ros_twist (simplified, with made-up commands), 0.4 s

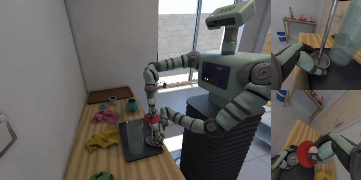R 493 48 216, 0 0 -100, 42 91 0, 22, tips 13 22 105, 17 56 105, 4 57 105. L 493 46 25, 81 9 -58, 10 -99 0, 63, tips 13 -3 105, 17 -78 105, 3 -79 105. Base. Camera 690 562 592, -20 -90 -39, -97 24 -6

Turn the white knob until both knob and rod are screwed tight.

right_twist: {linear: {x: 0.002, y: 0.002, z: 0.000}, angular: {x: 0.01, y: 0.01, z: -2.21}}
right_gripper: {position: 0.007}
right_thumb: {thumb_x: 0.000, thumb_y: 0.000, thumb_z: 0.000}
right_index: {index_x: 0.000, index_y: 0.000, index_z: 0.000}
right_middle: {middle_x: 0.000, middle_y: 0.000, middle_z: 0.000}
left_twist: {linear: {x: 0.000, y: 0.000, z: 0.000}, angular: {x: 0.00, y: 0.00, z: 0.00}}
left_gripper: {position: 0.049}
left_thumb: {thumb_x: 0.000, thumb_y: 0.000, thumb_z: 0.000}
left_index: {index_x: 0.000, index_y: 0.000, index_z: 0.000}
left_middle: {middle_x: 0.000, middle_y: 0.000, middle_z: 0.000}
cmd_vel: {linear: {x: 0.000, y: 0.000}, angular: {z: 0.000}}
